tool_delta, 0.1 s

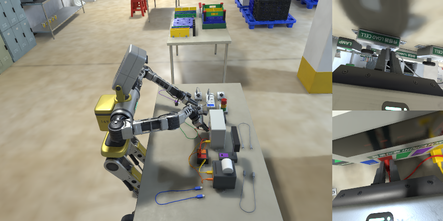R 205 1159 1297, 59 81 -5, -8 -1 -100, 12. L 160 1159 1598, 80 59 -6, 8 0 100, 13. Base. Camera 1208, -4 60 80, 100 7 0

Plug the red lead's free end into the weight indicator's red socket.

R501501501501504500488 L500500501500500500487 B500500500
